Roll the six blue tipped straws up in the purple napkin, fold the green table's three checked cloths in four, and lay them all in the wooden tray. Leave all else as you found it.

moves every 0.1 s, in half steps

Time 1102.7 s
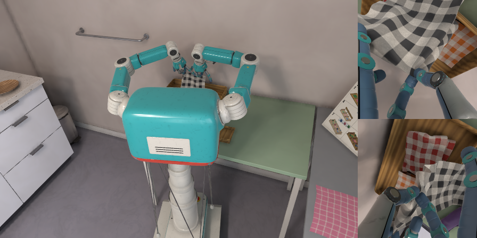C539 R518714623505591540433533434000t500495623i575500622m500505621r424500622e578673565 L492715635526591531448541425000t500502623i583500619m500493625r425500622e410679599

hold
hold
L500496497
hold
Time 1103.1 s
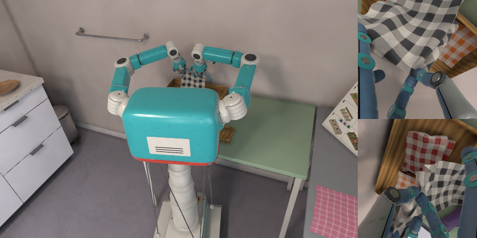C539 R518714623505591540433533434000t500495623i575500622m500505621r424500622e578673565 L492715635526591531448540425000t500502623i583500619m500493625r425500622e409679599

hold
hold
hold
hold
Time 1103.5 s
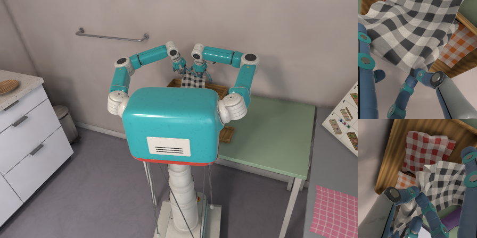C539 R518714623505591540433533434000t500495623i575500622m500505621r424500622e578673565 L492715635526591531448540425000t500502623i583500619m500493625r425500622e409679599

hold
hold
hold
hold
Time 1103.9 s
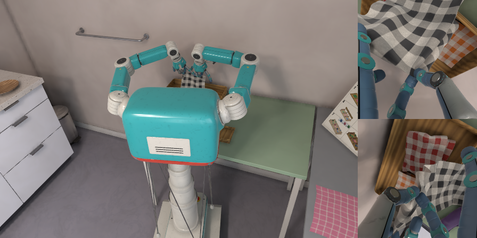C539 R518714623505591540433533434000t500495623i575500622m500505621r424500622e578673565 L492715635526591531448541425000t500502623i583500619m500493625r425500622e409679599

hold
hold
hold
hold
